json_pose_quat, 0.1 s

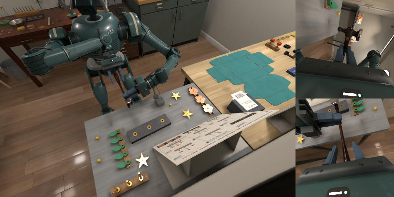R 365 5 146, 61 0 -79, 0 -100 0, 45. L 472 12 128, 1 -96 -28, 0 -28 96, 11. Base. Camera 934 -53 694, -56 23 -79, 40 92 -2
{"right": {"position": [0.365, 0.005, 0.146], "rotation": [0.002, -0.947, 0.001, -0.322], "gripper": 0.045}, "left": {"position": [0.472, 0.012, 0.128], "rotation": [0.601, 0.800, 0.002, 0.006], "gripper": 0.011}, "base": [0.000, 0.000, 0.000]}

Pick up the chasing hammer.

{"right": {"position": [0.371, 0.006, 0.139], "rotation": [0.004, -0.947, 0.002, -0.322]}, "left": {"rotation": [0.601, 0.800, 0.001, 0.006], "gripper": 0.000}}
